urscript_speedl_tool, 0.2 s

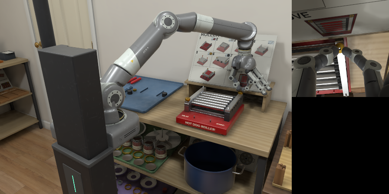R 468 484 1217, 4 100 5, 73 1 -69, 5, tips 0 -15 176, 30 125 157, 0 13 178, -30 125 157. Base. Camera 620, -2 39 92, 100 5 0

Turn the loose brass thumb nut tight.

speedl(in_tool([-0.002, 0.000, 0.028, 0.01, -0.02, 0.12]), a=5)
rq_move(245)
set_thumb([0.000, 0.000, 0.000])
set_index([0.000, 0.000, 0.000])
set_middle([0.000, 0.000, 0.000])
set_ring([0.000, 0.000, 0.000])
set_base([0.000, 0.000, 0.00])
